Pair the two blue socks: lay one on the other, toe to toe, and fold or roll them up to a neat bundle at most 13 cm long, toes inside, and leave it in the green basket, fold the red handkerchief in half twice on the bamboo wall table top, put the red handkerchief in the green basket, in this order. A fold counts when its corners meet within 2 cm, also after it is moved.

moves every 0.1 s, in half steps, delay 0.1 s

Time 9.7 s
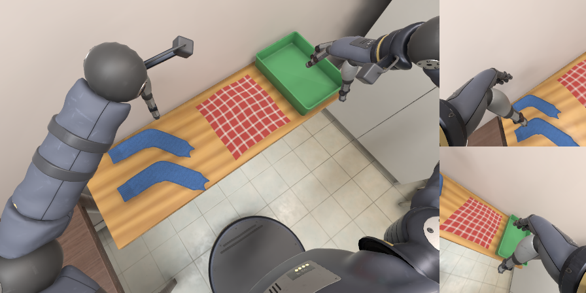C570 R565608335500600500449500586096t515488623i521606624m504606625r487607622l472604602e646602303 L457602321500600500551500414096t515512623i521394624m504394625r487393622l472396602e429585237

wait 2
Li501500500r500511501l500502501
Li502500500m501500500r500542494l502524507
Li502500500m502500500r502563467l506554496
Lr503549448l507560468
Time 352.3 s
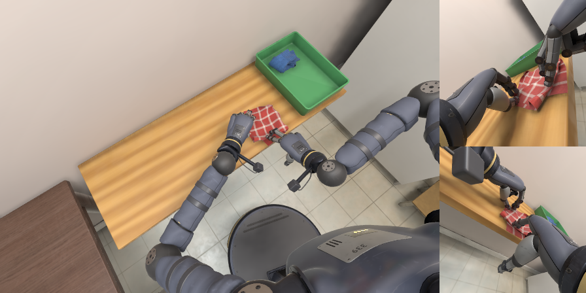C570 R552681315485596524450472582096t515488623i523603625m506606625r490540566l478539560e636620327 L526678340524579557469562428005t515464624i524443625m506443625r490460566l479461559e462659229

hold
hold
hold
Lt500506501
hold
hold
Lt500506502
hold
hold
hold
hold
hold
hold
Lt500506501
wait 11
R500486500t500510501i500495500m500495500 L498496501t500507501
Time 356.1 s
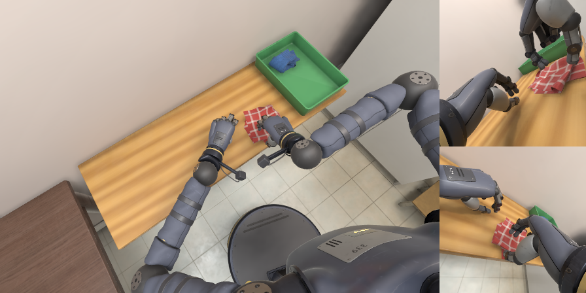C570 R537669324494598517469482593041t515519624i523575625m506575625r490540566l478539560e619614330 L510673335524573564475569432006t515464624i524443625m506443625r490460566l479461559e456655216

R493502503t500499500i501500500m500499500
Rt500499500 L502500499
Rt500499500i500501500m500501500
R500502500
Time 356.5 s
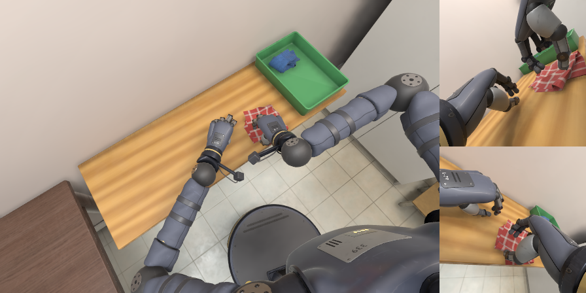C570 R534670325495599516471483594040t515519624i524574625m506574625r490540566l478539560e616615329 L509674335524572565475569432006t515464624i524443625m506443625r490460566l479461559e456655216

R497514499495502498500
R496526500490504497500
R497528499490502497500
R497522499493502499500
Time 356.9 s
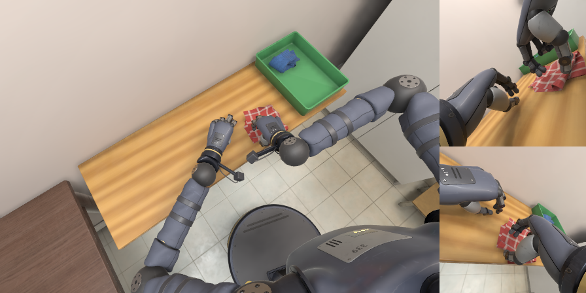C570 R534673325496599513472487595040t515519624i524574625m506575625r490540566l478539560e615617329 L509674335524572565475569432006t515464624i524443625m506443625r490460566l479461559e456655216

R498516501
R500514500
R502514499
R502514499e498498501
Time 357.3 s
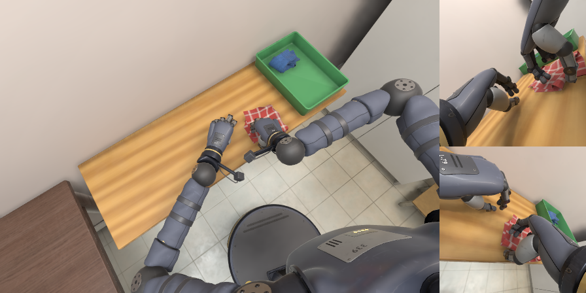C570 R533677325497599510473490596040t515519624i524574625m506575625r490540566l478539560e615619328 L509674335524572565475569432006t515464624i524443625m506443625r490460566l479461559e456655216

Re498496501
R500502500
hold
hold
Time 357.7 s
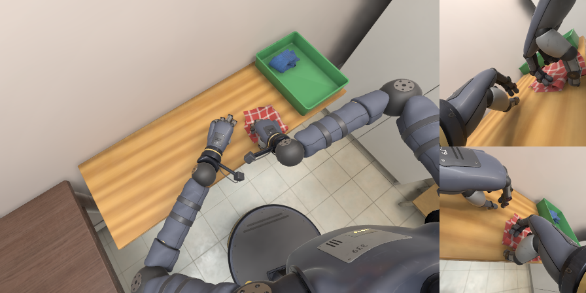C570 R533678325497599510473490596040t515519624i524574625m506575625r490540566l478539560e615619328 L509674335524572565475569432006t515464624i524443625m506443625r490460566l479461559e456655216

Rt500508500i500492500m500492500
Rt500512500i500488500m500488500
Rt500512500i500488500m500488500
Rt500510500i500495500m500495500
Rt500503500i500495500m500495500
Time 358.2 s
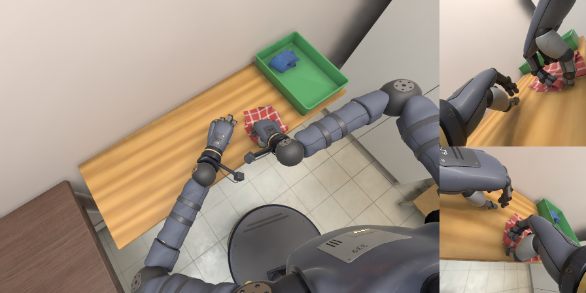C570 R533679325497599510473490596020t515529624i524564626m506564625r490540566l478539560e615620328 L509674335524572565475569432006t515464624i524443625m506443625r490460566l479461559e456655216

Rt500503500
Rt500506498i499496499m500496499
Rt502519494i498491497m500491496r500500498l501500498
Rt503525490i498487495m499488494r500500497
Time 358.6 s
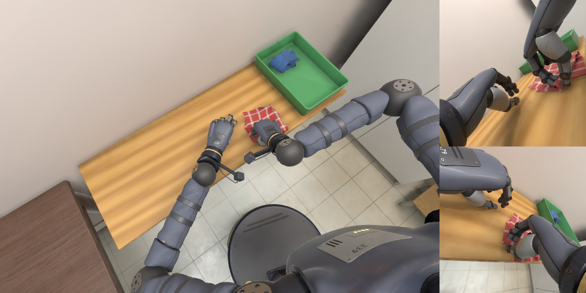C570 R533679325497599510473490596009t515535624i523559625m506559625r490540566l478539560e615620328 L509674335524572565475569432006t515464624i524443625m506443625r490460566l479461559e456655216

Rt502517493i499491497m499492496r500500497l501500497
Rt501511496i499493498m500495498r500500497
Rt500507498i499495499m500497499r500500497l501500497
Rt500503499i500496499m500498500r500500497
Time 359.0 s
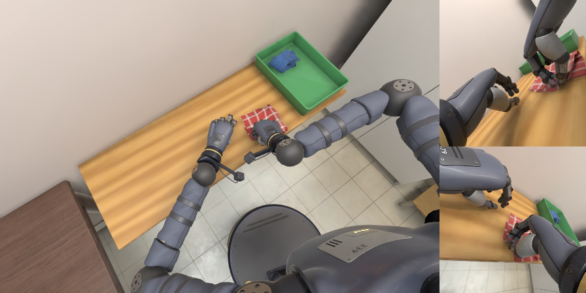C570 R533679325497599510473490596000t516542622i523556625m506554623r490540562l479539557e615620328 L509674335524572565475569432006t515464624i524443625m506443625r490460566l479461559e456655216

Rr500500497l500500498
Rt501512495i499492497m500494497r500501498l500501498
Rt502521490i497488495m499490495
Rt502522490m499490495r499501498l500501498
hold
Ri498488495m500490495r499501498l500501499
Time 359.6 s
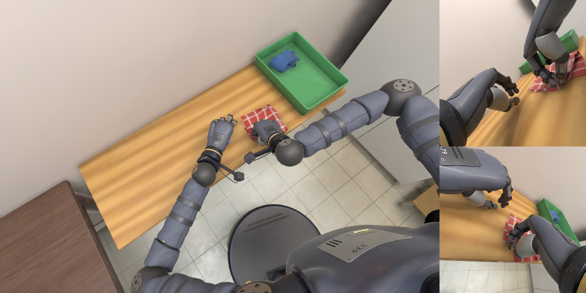C570 R533679325497599510473490596000t516542622i523555625m505554624r490541558l479541552e615620328 L509674335524572565475569432006t515464624i524443625m506443625r490460566l479461559e456655216

Ri498487495m500489495l500501499
Rr500502499
R504492498507496501500t503522490
R507480497517494506500
R511472495525492507500i498487494
